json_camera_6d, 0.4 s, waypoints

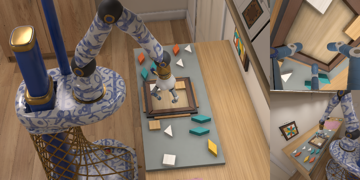R 155 31 1864, 16 64 75, 98 -21 -3, 63, tips 0 -40 141, 34 19 141, -34 19 141. Base. Camera 2230, -7 -70 -71
{"arm": {"position": [0.155, 0.031, 1.864], "rotation": [-0.140, -0.735, 0.664, 0.977, -0.210, -0.026], "gripper": 0.063, "thumb": [0.000, -0.040, 0.141], "index": [0.034, 0.019, 0.141], "middle": [-0.034, 0.019, 0.141]}, "base": [0.000, 0.000, 0.000]}

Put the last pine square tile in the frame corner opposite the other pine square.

{"arm": {"position": [0.100, 0.109, 1.804], "rotation": [0.492, -0.649, 0.580, 0.862, 0.267, -0.431], "gripper": 0.062, "thumb": [0.000, -0.040, 0.141], "index": [0.034, 0.020, 0.141], "middle": [-0.034, 0.019, 0.141]}, "base": [0.000, 0.000, 0.000]}
